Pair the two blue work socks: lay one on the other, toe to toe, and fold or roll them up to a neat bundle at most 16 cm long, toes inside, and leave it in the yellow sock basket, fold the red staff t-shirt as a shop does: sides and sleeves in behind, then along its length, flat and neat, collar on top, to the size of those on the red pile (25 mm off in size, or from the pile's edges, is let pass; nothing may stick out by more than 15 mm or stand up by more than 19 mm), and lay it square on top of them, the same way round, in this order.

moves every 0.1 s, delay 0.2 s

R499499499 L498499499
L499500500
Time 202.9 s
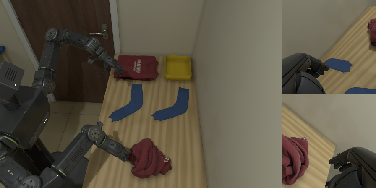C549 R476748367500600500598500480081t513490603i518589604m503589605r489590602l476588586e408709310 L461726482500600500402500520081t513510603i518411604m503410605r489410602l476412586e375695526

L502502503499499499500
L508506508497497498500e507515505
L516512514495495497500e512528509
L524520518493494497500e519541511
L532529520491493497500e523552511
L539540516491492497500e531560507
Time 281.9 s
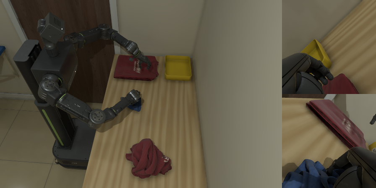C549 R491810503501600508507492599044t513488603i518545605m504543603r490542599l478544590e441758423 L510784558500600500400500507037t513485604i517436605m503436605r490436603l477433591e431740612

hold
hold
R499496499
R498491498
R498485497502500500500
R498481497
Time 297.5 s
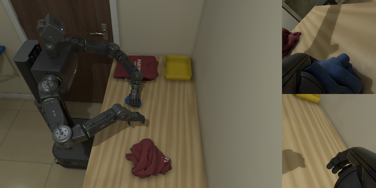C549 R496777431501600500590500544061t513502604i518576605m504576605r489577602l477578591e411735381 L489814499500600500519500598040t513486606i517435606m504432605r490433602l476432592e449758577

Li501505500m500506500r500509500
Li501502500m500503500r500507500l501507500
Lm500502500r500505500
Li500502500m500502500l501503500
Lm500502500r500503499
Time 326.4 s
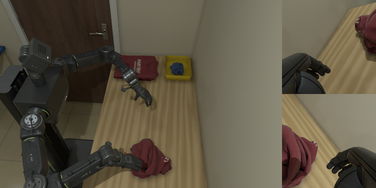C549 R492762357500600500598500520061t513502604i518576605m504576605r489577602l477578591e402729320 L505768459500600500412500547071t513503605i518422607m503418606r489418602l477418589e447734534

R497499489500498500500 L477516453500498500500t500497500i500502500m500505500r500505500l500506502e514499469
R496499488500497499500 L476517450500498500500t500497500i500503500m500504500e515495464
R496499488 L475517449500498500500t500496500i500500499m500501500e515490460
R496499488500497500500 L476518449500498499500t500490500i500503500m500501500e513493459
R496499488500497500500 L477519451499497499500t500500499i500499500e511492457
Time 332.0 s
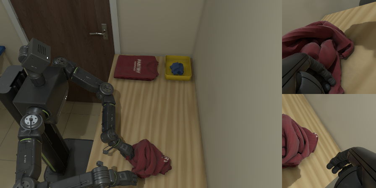C549 R487762339500600500593500536061t513502604i518576605m504576605r489577602l477578591e393728317 L485814392511599497406511533014t512477605i518450606m503452605r489456603l477452592e447759475

Lt500494500m500505500l500506500
Lt500493500m500506500
Lt500492499m500501499
Lt500491499
Lt500491499
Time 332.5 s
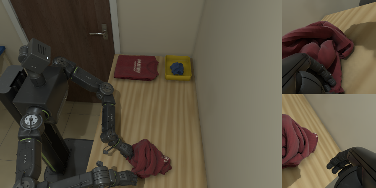C549 R487762339500600500593500536061t513502604i518576605m504576605r489577602l477578591e393728317 L485814392511599497406511533007t513472606i518449606m503455607r489462602l476460592e447759475

Lt500494499i500502499r500497500l500499500
L499501501t501481493i500510497m501507498l500497500
L499496502500500500500t504467482i499518493m501511495l500498500
L498489504t506459471i499524489m501514493
L498482505499500499500
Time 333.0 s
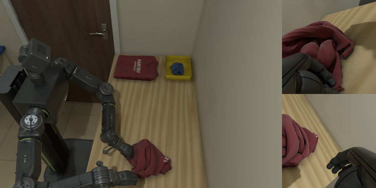C549 R487762339500600500593500536061t513502604i518576605m504576605r489577602l477578591e393728317 L485814392510599497406511533001t514466605i518451605m504455606r489460602l477459592e447759476

L497476506499500498500t506461472
L497472507499500498500r500501500
L498469507499500498500m502514493
L501466509499500497500e509484511
L503464512499500496500e511480514
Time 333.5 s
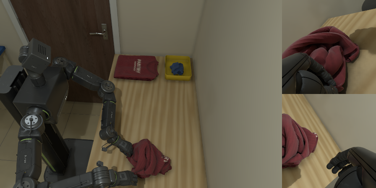C549 R487762339500600500593500536061t513502604i518576605m504576605r489577602l477578591e393728317 L485804394513599495406513533000t514463604i516451605m502455606r489460602l477458592e450756480

L506459515498501494500e514470517
L509456518498502493500e516459520
L511453521497502493500i500524488e515454523
L513453522497502493500
L513454522497502493500
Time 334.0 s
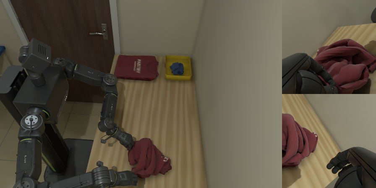C549 R487762339500600500593500536061t513502604i518576605m504576605r489577602l477578591e393728317 L487789399520598493408521533000t514463604i516451605m501457605r489460602l477458592e455742488

L512456520497502493500l500501500
L511461518498502493500
L509467515498502494500
L505479510e501487510
L502490506e500494506
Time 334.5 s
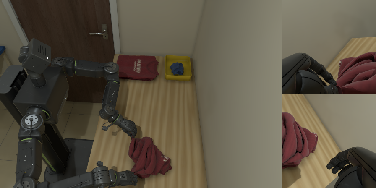C549 R487762339500600500593500536061t513502604i518576605m504576605r489577602l477578591e393728317 L493770407530595488412532535000t515463604i517451605m502458605r489460602l476459592e457733498

Le500498502
hold
hold
hold
hold
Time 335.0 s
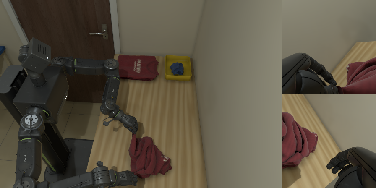C549 R487762339500600500593500536061t513502604i518576605m504576605r489577602l477578591e393728317 L494767409531594487413534535000t515463604i517451605m502458605r489460602l476459592e457731499

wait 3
L501491504499500498500
L502482508498500496500
L504474512498501494500
L505470514497501493500e500485515
L506466515497501493500e499483517
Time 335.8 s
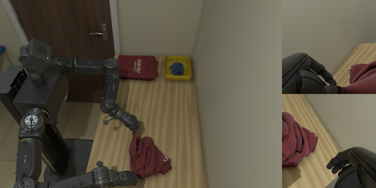C549 R487762339500600500593500536061t513502604i518576605m504576605r489577602l477578591e393728317 L496761411536592485415539535000t515463604i517450605m502458605r489460602l476459592e457730502

L507463516497501492500
L508460518496501491500
L508458519496501491500
L508456520496501490500t505463474
L508454520496501490500e495485519
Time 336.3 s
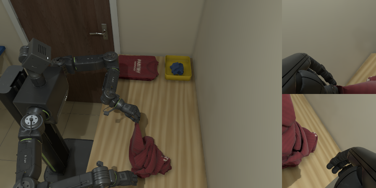C549 R487762339500600500593500536061t513502604i518576605m504576605r489577602l477578591e393728317 L499745418546586480421550534000t515462604i517450606m502458605r489460602l476459592e456723510

L508454520495501490500e494484520
L508453520495500490500e494485519
L507454520495500490500r500501500e493484518
L507454520496500491500
L506455519496501491500
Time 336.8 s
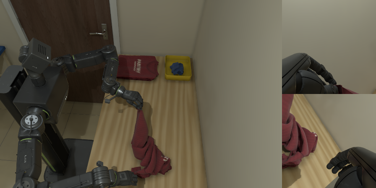C549 R487762339500600500593500536061t513502604i518576605m504576605r489577602l477578591e393728317 L503727425557578475428562531000t515462603i517450606m502459605r489460602l476459592e454717519

L506456518496501491500
L505456518496500491500
L505456517496500492500
L504455518496500492500e493487510
L504454518496500492500e492485511
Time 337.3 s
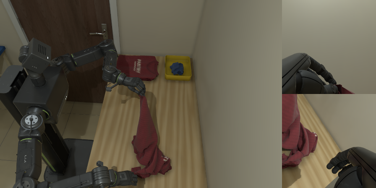C549 R487762339500600500593500536061t513502604i518576605m504576605r489577602l477578591e393728317 L506708432566569470437572528000t515461603i517449606m502459604r489461602l476459592e451712525

L504453518496500492500e492485510
L503452518496500492500e492486509
L503451518496500492500
L503451519496500492500
L503452518497500492500
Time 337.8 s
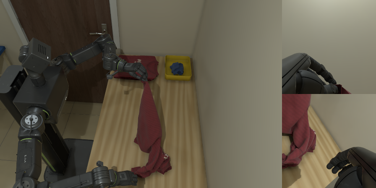C549 R487762339500600500593500536061t513502604i518576605m504576605r489577602l477578591e393728317 L509688439573560467446580524000t515461603i517449606m502460604r489461602l476459592e447705529

L503454517497500492500
L503455517497499492500e494488503
L503457516496500493500e494487502
L502459515497500493500
L502463514497500494500
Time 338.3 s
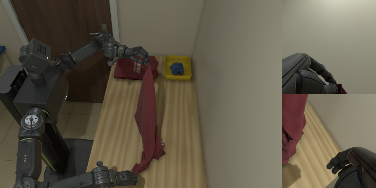C549 R487762339500600500593500536061t513502604i518576605m504576605r489577602l477578591e393728317 L511667446580549464455587520000t515461603i518449606m502460604r489461602l476459592e444700531

L501467513497500495500
L501472511497500495500
L500481508
hold
hold
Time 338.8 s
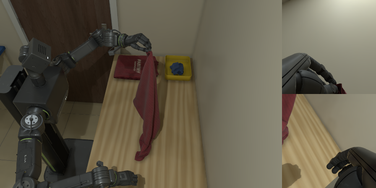C549 R487762339500600500593500536061t513502604i518576605m504576605r489577602l477578591e393728317 L512655450582543463461590518000t515461603i518449606m502460604r489461602l476459592e443696531

hold
hold
hold
hold
R499497501 L499497502
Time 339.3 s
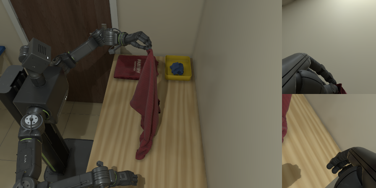C549 R487762339500600500593500536061t513502604i518576605m504576605r489577602l477578591e393728317 L512655450583542463462591517000t515461603i518449606m502460604r489461602l476459592e443696531

R499493501e501494500 L499493502e499492499
R499486501e501487500 L498486501e500486499
R498480501e501480500 L498480501e500479500
R498474501e501475500 L497474502e501475499
R498469501e502473501 L498469502e500472498
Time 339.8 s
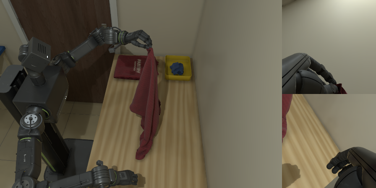C549 R487758339500600500593500536061t513502604i518576605m504576605r489577602l477578591e393725317 L512651450583542463461591517000t515461603i518449606m502460604r489461602l476459592e443692531

R499468502e503474501 L498468502e500472497
R499470502e503476501 L498470501e501473497
R499472501e502475501 L499472501e501474498
R499472501e502474500 L499472502e501474499
R499472501e502473500 L498472502e501474499
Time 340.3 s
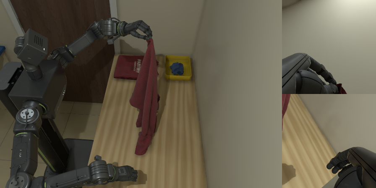C549 R487746339500600500593500536061t513502604i518576605m504576605r489577602l477578591e393714317 L512638450583542463461591517000t515461603i518449606m502460604r489461602l476459592e443681531

R499473501e502474500 L498473502e501474499
R499473501e502474500 L498473502e501474499
R499472501e502474500 L498473502e501474499
R499473501e502474500 L498473502e501474499
R499473501e501474500 L498474501e501474499
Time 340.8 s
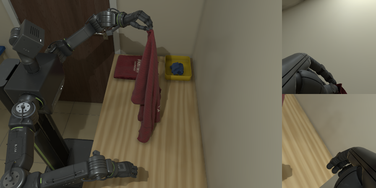C549 R487734339500600500593500536061t513502604i518576605m504576605r489577602l477578591e393702317 L512627450583542463461591517000t515461603i518449606m502460604r489461602l476459592e443669531

R498473502e501474500 L499472501e501473498
R498473502e501474500 L499473501e501474499
R498473501e502474500 L498472502e501474499
R499472501e502474501 L498473502e501474499
R499472501e502474501 L498472502e501473499
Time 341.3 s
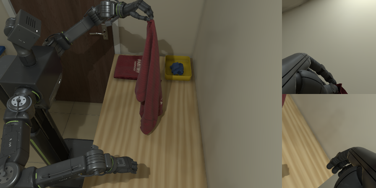C549 R487723339500600500593500536061t513502604i518576605m504576605r489577602l477578591e393691317 L512616450583542463461591517000t515461603i518449606m502460604r489461602l476459592e443658531

R499473502e502473501 L498473502e501473499
R499476501e501473500 L498476502e501475500
R499481501e501478500 L498482502e501480501
R499488501e501485500 L498489502
Re503494501
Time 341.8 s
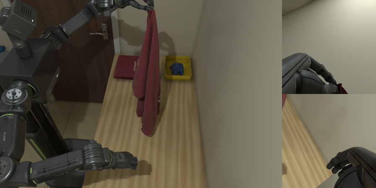C549 R487713339500600500593500536061t513502604i518576605m504576605r489577602l477578591e393680317 L512606450583542463462591517000t515461603i518449606m502460604r489461602l476459592e443647531

hold
hold
hold
hold
hold
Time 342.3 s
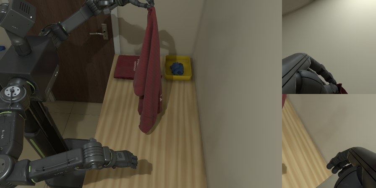C549 R487712339500600500593500536061t513502604i518576605m504576605r489577602l477578591e393678317 L512605450583542463461591517000t515461603i518449606m502460604r489461602l476459592e443646531

hold
hold
hold
hold
hold
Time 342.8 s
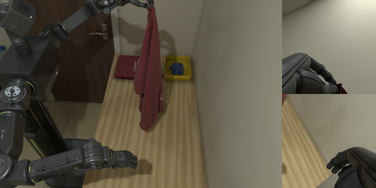C549 R487712339500600500593500536061t513502604i518576605m504576605r489577602l477578591e393678317 L512605450583542463462591517000t515461603i518449606m502460604r489461602l476459592e443646531

hold
hold
hold
hold
hold
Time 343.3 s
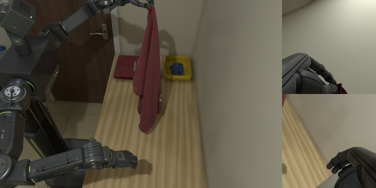C549 R487712339500600500593500536061t513502604i518576605m504576605r489577602l477578591e393678317 L512605450583542463462591517000t515461603i518449606m502460604r489461602l476459592e443646531

hold
hold
hold
hold
hold
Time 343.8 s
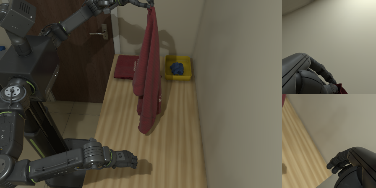C549 R487712339500600500593500536061t513502604i518576605m504576605r489577602l477578591e393678317 L512605450583542463462591517000t515461603i518449606m502460604r489461602l476459592e443646531

hold
hold
hold
hold
hold
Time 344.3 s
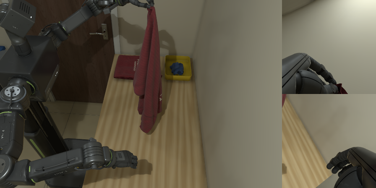C549 R487712339500600500593500536061t513502604i518576605m504576605r489577602l477578591e393678317 L512605450583542463462591517000t515461603i518449606m502460604r489461602l476459592e443646531

hold
hold
hold
hold
hold
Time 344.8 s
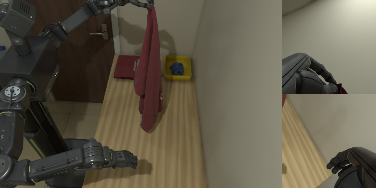C549 R487712339500600500593500536061t513502604i518576605m504576605r489577602l477578591e393678317 L512605450583542463462591517000t515461603i518449606m502460604r489461602l476459592e443646531

hold
hold
hold
hold
hold
